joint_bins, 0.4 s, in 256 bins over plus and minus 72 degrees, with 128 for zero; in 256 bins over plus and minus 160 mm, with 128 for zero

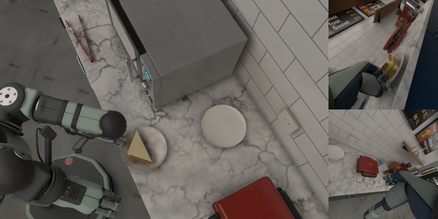R joints 166 -18 49 51 73 -62 -25, 448 46 551, 0 0 -100, 100 0 0, 81, tips 13 -10 103, 18 89 104, 3 90 105, -11 90 102. L joints 91 6 -7 138 0 116 6, 344 267 29, 52 9 -85, -84 -11 -53, 12, tips 13 -27 104, 18 -52 105, 3 -52 105, -10 -53 102. Torso joints 839. Camera 600 42 1181, -11 34 -93, 95 32 1

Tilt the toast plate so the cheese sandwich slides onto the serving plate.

128 128 128 128 128 128 128 255 128 128 128 128 128 128 128 128 128 128 128 128 129 127 128 128 128 126 129 40 128 128 128 128 128 128 128 128 128 128 128 128 128
